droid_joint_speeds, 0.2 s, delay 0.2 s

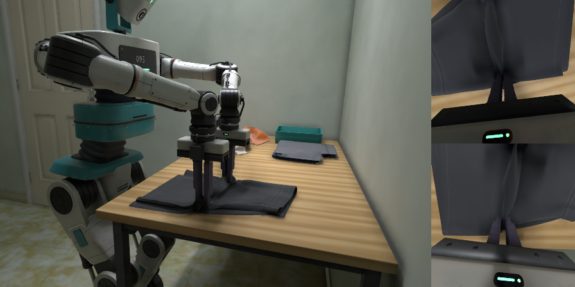R joints 87 39 -105 100 -96 73 -26, 454 -175 803, 1 1 -100, 100 -4 1, 13. L joints 86 11 -103 82 88 -75 -20, 460 7 804, 0 -1 -100, -100 4 0, 6. Torso joints 341. Base. Camera 740 -836 1120, -35 91 -22, 93 36 2

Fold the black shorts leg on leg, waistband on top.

[0.00, 0.03, 0.00, 0.07, -0.01, 0.00, 0.03, 0.82, 0.02, 0.02, 0.00, 0.08, -0.01, -0.01, 0.08, 0.86, 0.000, 0.000, 0.000, 0.00]
